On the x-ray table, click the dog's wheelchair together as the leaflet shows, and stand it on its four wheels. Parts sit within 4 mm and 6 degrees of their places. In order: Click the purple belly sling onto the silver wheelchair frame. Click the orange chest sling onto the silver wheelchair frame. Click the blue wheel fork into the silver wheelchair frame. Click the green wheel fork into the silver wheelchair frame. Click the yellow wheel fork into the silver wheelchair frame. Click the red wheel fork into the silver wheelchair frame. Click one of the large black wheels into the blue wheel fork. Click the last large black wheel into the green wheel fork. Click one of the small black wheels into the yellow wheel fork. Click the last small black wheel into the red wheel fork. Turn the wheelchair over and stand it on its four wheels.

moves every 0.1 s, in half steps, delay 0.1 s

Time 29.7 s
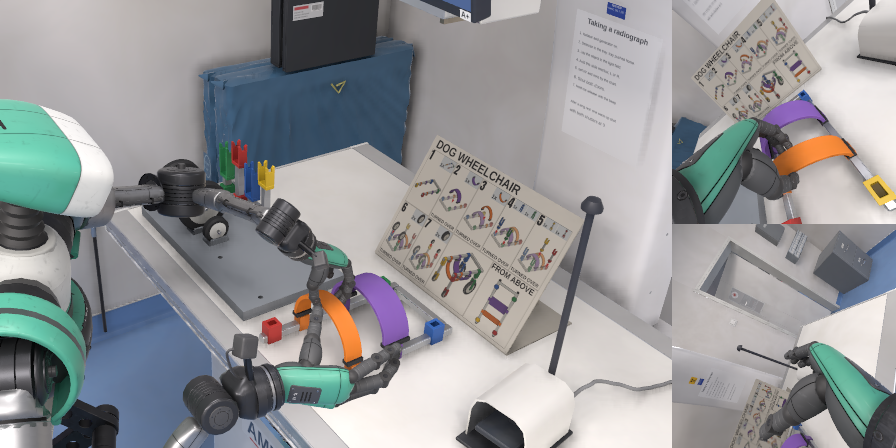C532 R515685471544490589589521459096t515488623i521606624m504606625r487607622l472604602e420743405 L509739565501600502418502443034t516478624i527429626m510429625r490457556l478458551e435713614

L499468498t500506499i500495499m500495499r500501501l500501501
L499440498t499509499i498489499m499489499r500502504l500501504
L499428498t499508500i498491500m497491500r500501503l500501503
L499436498499498498500t499504501i498496501m497496501r500501507l501502503e512462498
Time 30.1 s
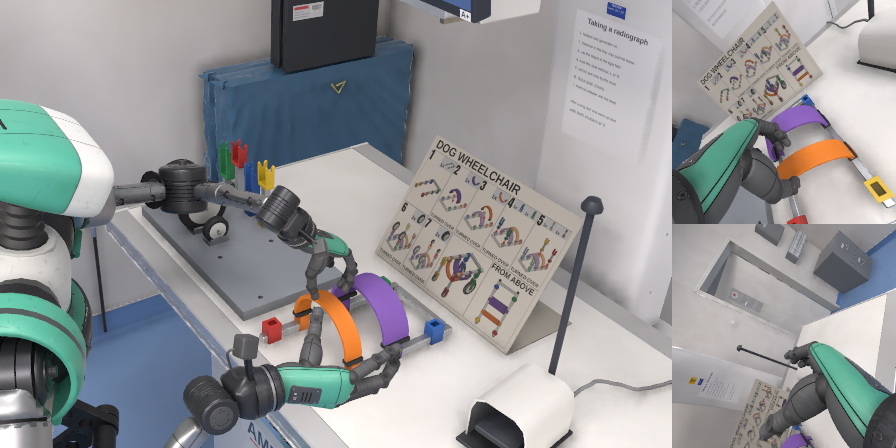C532 R515685471544490589589521459096t515488623i521606624m504606625r487607622l472604602e420743405 L509729565501600502418502443052t516486624i525419625m509419625r490459559l478460554e437709613

L500462500l501502503e507468501
L499486503t500499500i499501500m499501500l501501503
Lr500500502
Ll500500502
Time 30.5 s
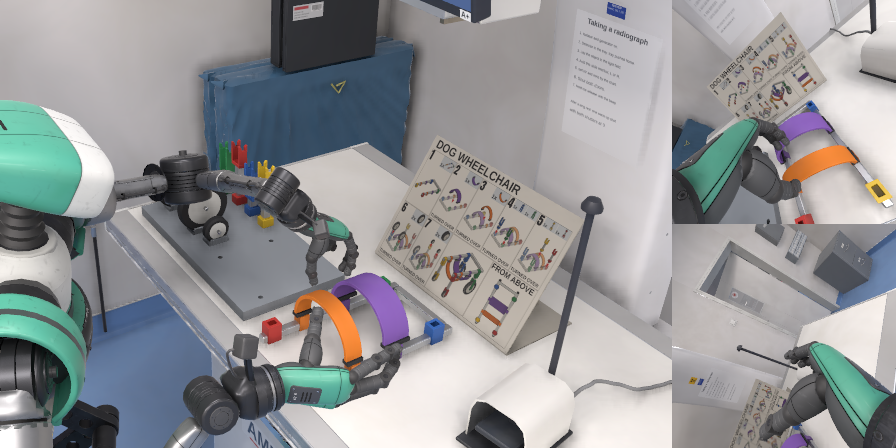C532 R515685471544490589589521459096t515488623i521606624m504606625r487607622l472604602e420743405 L509724565502600502418502442052t515487624i524420625m507419625r490460565l479461558e437705613

hold
Lt500503501i499496501m499505498
Lt500511501i497488501m498518489
Lt500519500i494481500m499531472
Lt500520498i494481497m500529459
